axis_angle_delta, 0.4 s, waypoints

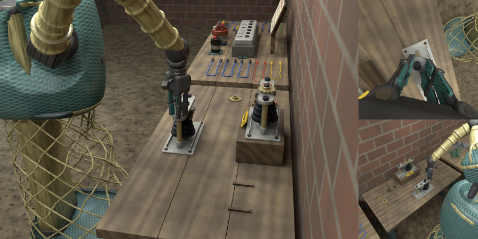R 535 -257 162, -1 1 -100, -67 74 1, 28. Base. Camera 662 -1577 784, -8 89 -44, 100 8 -3

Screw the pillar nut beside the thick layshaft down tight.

position: 0.0 -0.1 0.0; rotation: -0.04 0.11 -0.99 0.4; gripper: 0.0
base: 0.0 0.0 0.0
